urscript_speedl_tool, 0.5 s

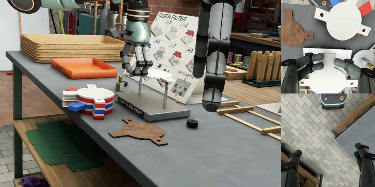R 88 87 399, 0 100 0, 15 0 99, 126, tips 0 -75 146, 12 74 147, -12 74 147. L -4 209 947, -1 100 2, -51 -2 86, 21, tips 0 21 131, 12 -17 131, -12 -17 131. Base. Camera 317, 2 27 96, 100 -9 0

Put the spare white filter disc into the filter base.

speedl(in_tool([0.000, 0.000, 0.000, 0.00, 0.00, 0.00]), a=5) # right
rq_move(0) # right
set_thumb([0.000, 0.000, 0.000]) # right
set_index([0.000, 0.000, 0.000]) # right
set_middle([0.000, 0.000, 0.000]) # right
speedl(in_tool([0.001, 0.000, 0.012, 0.00, 0.00, 0.00]), a=5) # left
rq_move(242) # left
set_thumb([0.000, -0.002, -0.002]) # left
set_index([0.000, 0.002, 0.000]) # left
set_middle([0.000, 0.000, 0.000]) # left
set_base([0.000, 0.000, 0.000])
